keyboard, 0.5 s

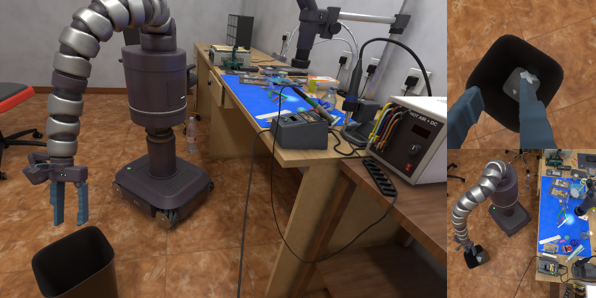R -485 630 521, -1 89 -45, -100 0 1, 60. Camera 1072, 4 51 86, 100 -8 0

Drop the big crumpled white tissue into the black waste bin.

> d2 r16 w15
